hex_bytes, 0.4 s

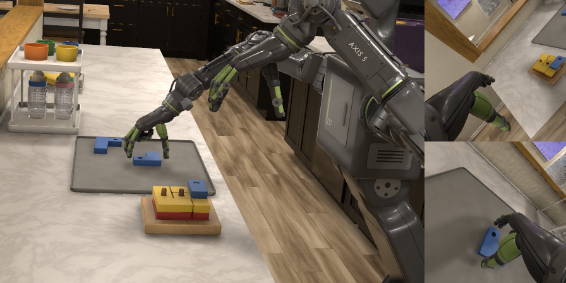R -131 599 1914, -1 100 0, -98 -1 -18, 89, tips 15 -5 125, 24 99 125, 6 99 126, -10 40 66, -21 39 60. L 90 290 1258, 0 100 0, 99 0 -14, 96, tips 15 12 123, 21 -106 124, 4 -106 125, -13 -107 122, -28 -104 102. Base. Camera 1555, 2 28 96, 100 -9 0

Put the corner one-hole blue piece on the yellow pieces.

7FC7FA8A880080080046E80188780080175A800800771800800800800800800800800800800800800800000800800800800800800800800800800800800800800800800800800
